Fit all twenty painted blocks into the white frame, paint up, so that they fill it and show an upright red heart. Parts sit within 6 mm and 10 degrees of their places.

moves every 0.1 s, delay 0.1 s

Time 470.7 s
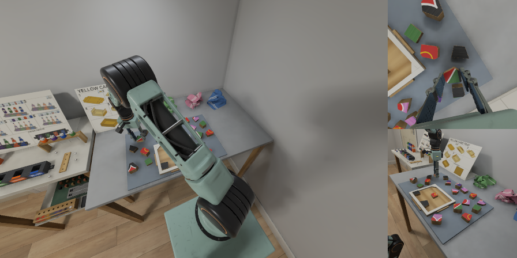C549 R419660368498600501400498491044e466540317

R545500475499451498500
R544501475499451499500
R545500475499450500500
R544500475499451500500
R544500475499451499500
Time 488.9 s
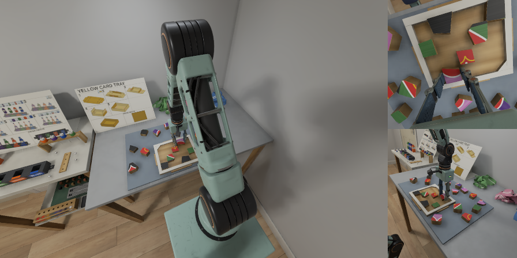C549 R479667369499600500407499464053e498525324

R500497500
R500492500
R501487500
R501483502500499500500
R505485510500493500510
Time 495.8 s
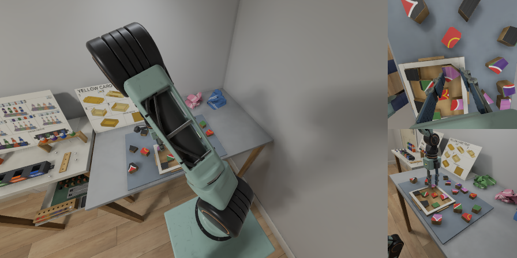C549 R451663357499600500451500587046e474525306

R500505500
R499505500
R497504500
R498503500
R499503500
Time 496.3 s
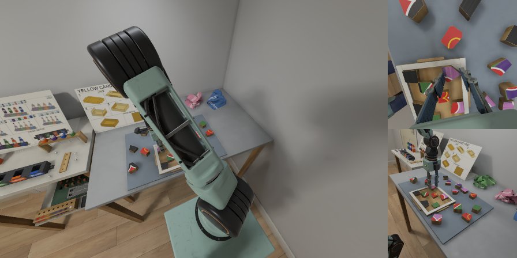C549 R451665357499600500451500587046e473527308

R500502500
hold
hold
R500500500500500500510
R500500500500500500509
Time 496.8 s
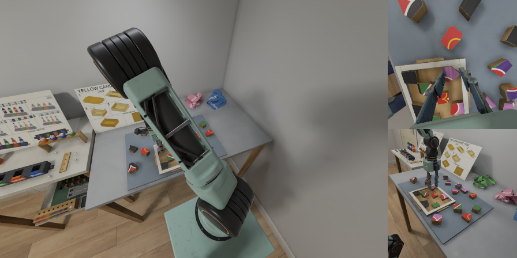C549 R451666357499600500451500587046e473527308

hold
hold
R500498500
R500493500
R499488503500498500500e507494500
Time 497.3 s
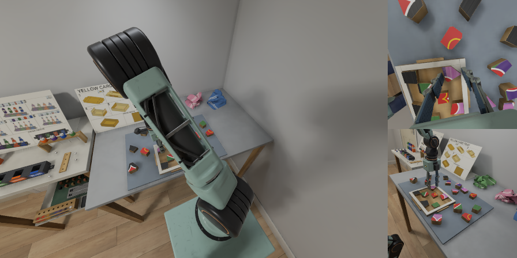C549 R451665357499600500451500587055e473527308

R497486508500495500500e508495502
R492489520499488500508e504503508
R485495533499480500500
R481499544500473500500
R480500548500470500500
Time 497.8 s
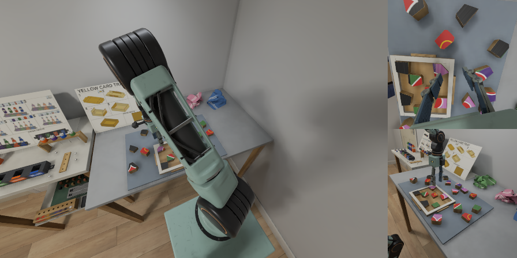C549 R446660368499600499432500573063e475528311

R481501544500472500500
R482503540501475500500
R487505528501482501500
R493505516500489501500
R498504507
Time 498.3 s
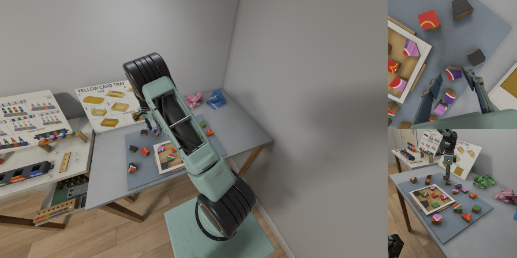C549 R438661388499600499407500537063e474542325

R498503502501499501500
R499502501
hold
hold
hold
hold
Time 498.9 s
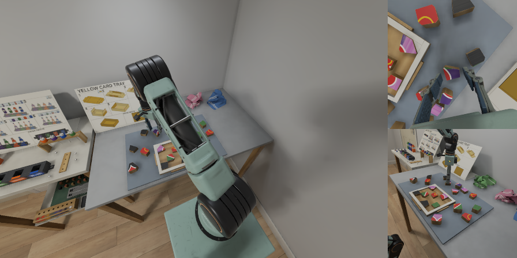C549 R437662389499600499406499535063e474543327

hold
R500505500
R500509500500499499500
R500511500
R500510500
R500508500
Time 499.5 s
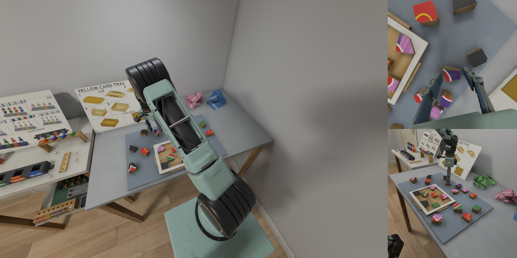C549 R437666389499600499406500534063e473545328

R499504500
hold
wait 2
R501500500500500500460
R501500500500500500460
R500500500500500500460
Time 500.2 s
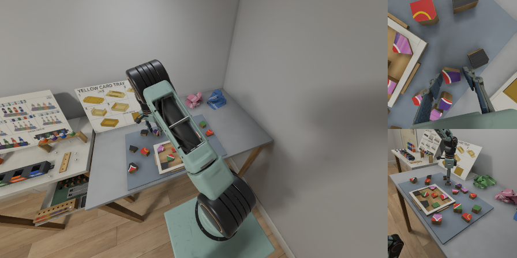C549 R437667389499600499406500534062e473546328

R500500500500500500460
R500500500500500500490
R500500500500500500490
R501497497500499500490
R503491492500496500500
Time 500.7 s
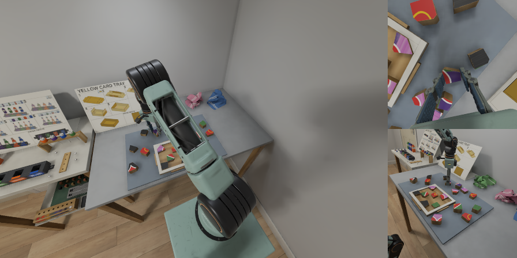C549 R437667389499600499406500534046e473546328

R508484481500489500500
R514480467500481500500
R518481456500476500500
R519487451499473500500
R519494451498472499500
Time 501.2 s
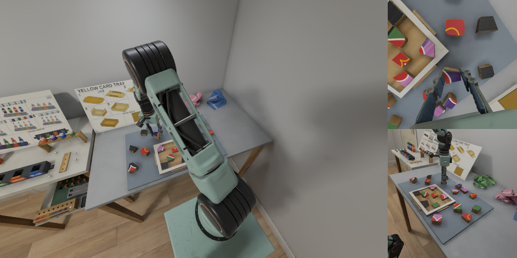C549 R442660376499600501400499509045e479532320

R520498452499472499500
R519501455499474499500
R516503459499478499500
R511505470499484500500
R506505484499491500500
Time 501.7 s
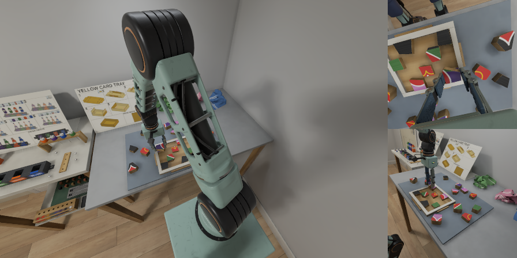C549 R452659351499600501408500460045e488520310

R503505493499496500500
R501504498
hold
R500501501
R500501501
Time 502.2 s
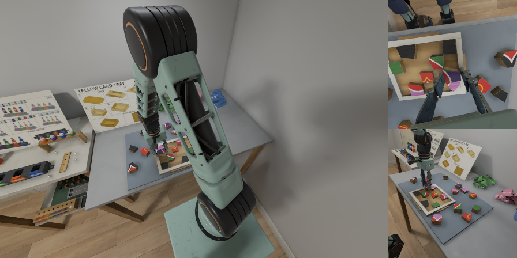C549 R454661346499600500412499452045e489519310

hold
hold
hold
R500501500500499499500
R501502500
R500504500
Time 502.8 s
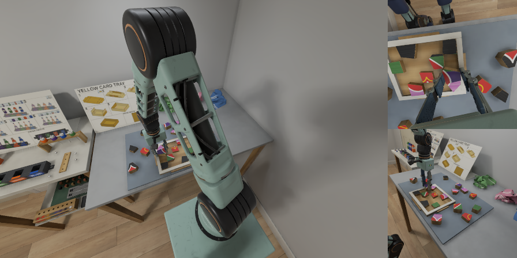C549 R454662346500600500413500451045e488520310

R500505500
R501505501
R502504501
R501505501
R499506500
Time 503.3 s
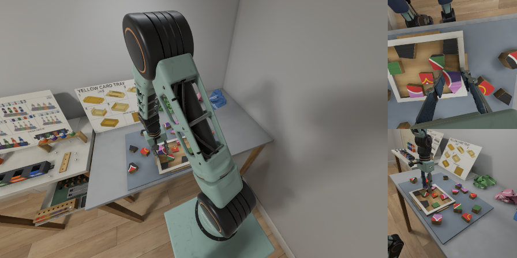C549 R455664346500600500413500451045e487521311

R498505500
hold
R500501500
hold
hold
R500501500500500500510
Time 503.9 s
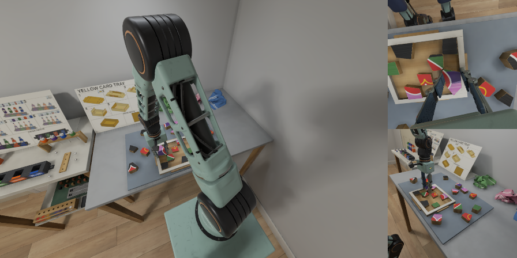C549 R454666346499600500413499451045e486522313

R500501500500500500509
hold
hold
R500498500
R500494500
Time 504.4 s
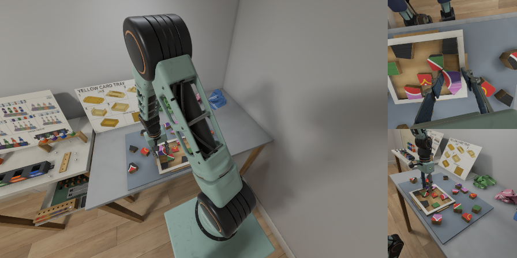C549 R454666346499600500413499451055e486522313

R499489500
R498486500500499500500
R489489502500495500495
R475495505500488499500
R459499509500482499500
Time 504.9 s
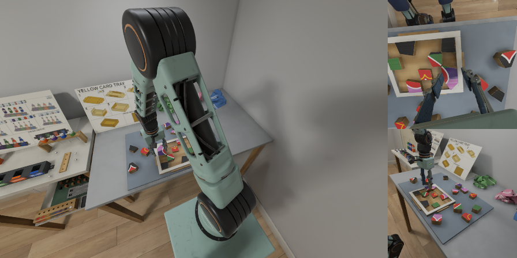C549 R451660347499600500416499446052e488520310

R447500511500477500500
R440500513500473501500
R439501512500473501500
R442502512500474501500
R451503510500478500500
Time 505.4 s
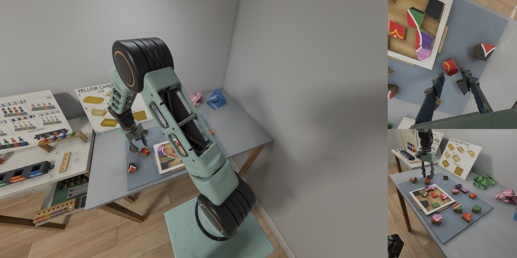C549 R421660353500600499448499414050e477531316

R464504507501484501500
R479505504501491501500
R492504502500496501500
R497503501
hold
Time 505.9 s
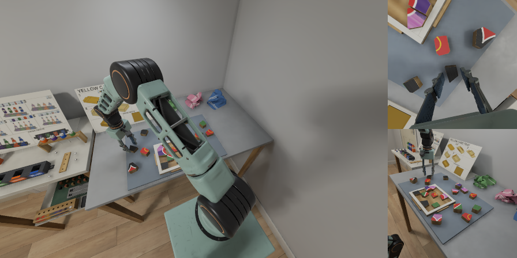C549 R408662356500600499468499405050e469541321

R500501500
hold
hold
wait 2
R500505500501500500500
R500510500
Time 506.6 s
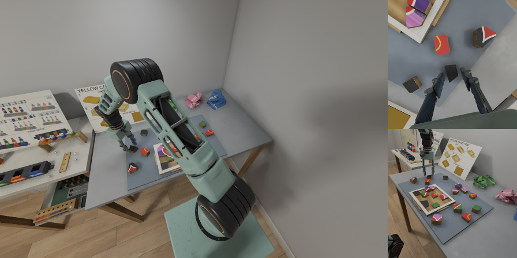C549 R408662357499600500467499405050e469541321

R499510500
R499507500
R500503500
hold
hold
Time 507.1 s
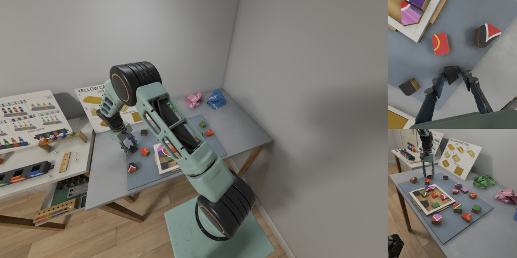C549 R407666357499600500467500405050e467543321

R500500500500500500460
R500500500500500500460
R500500500500500500460
R500500500500500500464
hold
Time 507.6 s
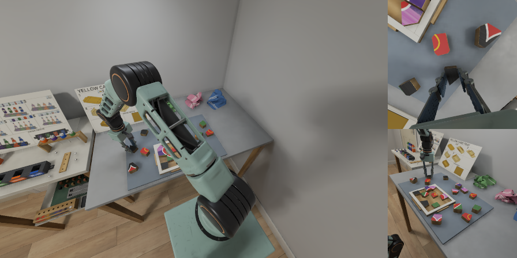C549 R407666357499600500467500405033e467543321

hold
R500497500500501500500
R501491499500502500500
R508485497500509500500
R519480493500520500500
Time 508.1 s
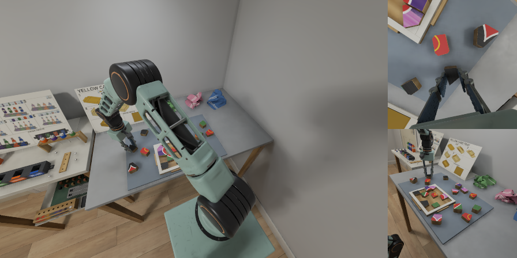C549 R408663356499600500464500407033e468542321

R530481489500532500500
R539486485499543500500
R543493484499548500500
R544497483500549500500
R544499482500549499500
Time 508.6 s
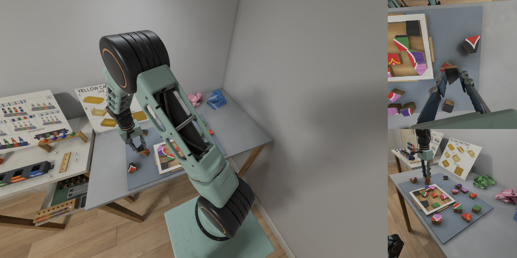C549 R427657349498600500412499453033e476527311

R545500482499550499500
R545500483499550500500
R545500483499550500500
R545500482499550500500
R544501483500549499500
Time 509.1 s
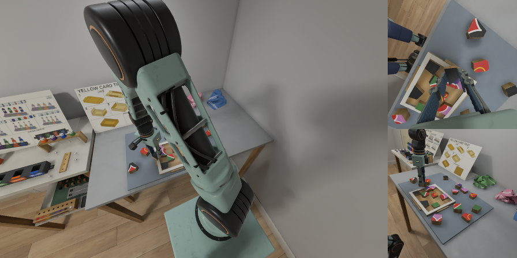C549 R451657339498600500411498545033e483517300

R541502484500546499500
R536503486499540499500
R526505490499529499500
R515505494500516499500
R507505497500507499500
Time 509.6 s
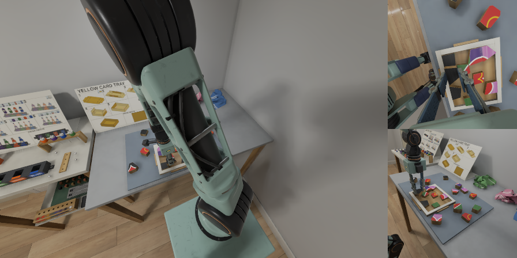C549 R470659332499600500462500593033e488512293

R502504499500502500500
R500503500
hold
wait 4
R500501499
R500503499500501500500
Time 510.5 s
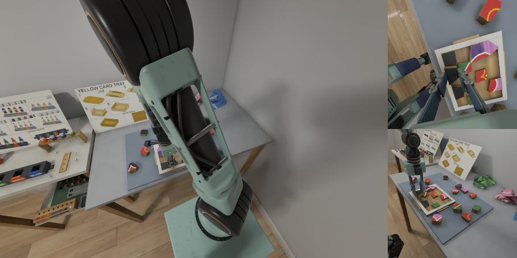C549 R471660331499600500465500594033e487513294

R500504499
R500505500
R500505501
R499504502
R498504501
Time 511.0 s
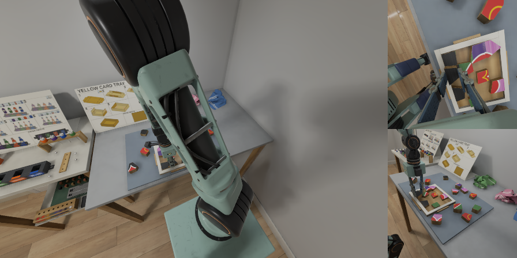C549 R471663331499600500466500594033e486514296

R499506499
R500505498
R500503499
hold
hold
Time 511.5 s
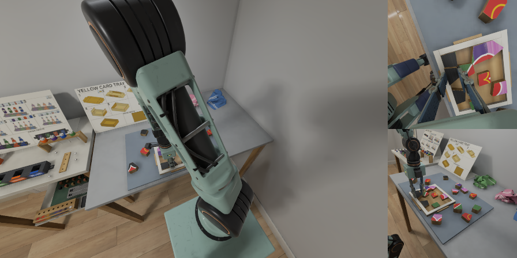C549 R470665331499600500466500594033e484515298

R500501500500500500510
hold
hold
hold
R500498500
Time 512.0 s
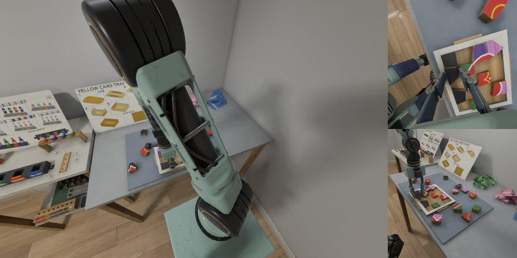C549 R470665331499600500466500594043e484515298

R500494500
R500491501
R500490501
R500492510500500500508
R500496524
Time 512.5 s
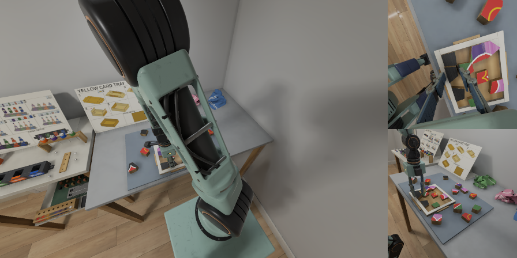C549 R470661331499600500466500594043e486513295

R499499538
R499500549
R500500555
R500500557
R500500556
